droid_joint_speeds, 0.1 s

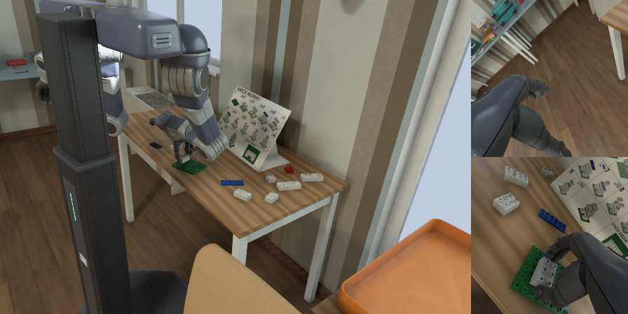R joints -27 33 -63 64 -8 -72 79, 375 177 46, 0 0 -100, 98 19 0, 42, tips 15 19 124, 24 76 125, 6 76 125, -10 42 56, -22 42 51. L joints 71 16 56 129 15 -112 -40, 1 500 266, 0 -1 -100, -17 -99 1, 96, tips 15 12 123, 21 -106 124, 4 -106 125, -13 -107 122, -28 -104 102. Torso joints 655. Base. Camera -473 -898 765, 66 59 -46, 69 -72 6

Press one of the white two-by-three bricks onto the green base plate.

[0.00, 0.00, 0.00, 0.00, 0.00, 0.00, 0.00, 0.72, 0.000, 0.000, 0.000, 0.000, 0.000, 0.000, 0.000, 0.000, 0.000, 0.000, 0.000, 0.000, 0.000, 0.000, 0.000, 0.00, 0.00, 0.00, 0.00, 0.00, 0.00, 0.00, 0.00, 0.000, 0.000, 0.000, 0.000, 0.000, 0.000, 0.000, 0.000, 0.000, 0.000, 0.000, 0.000, 0.000, 0.000, 0.000, 0.000, 0.000, 0.000, 0.00]
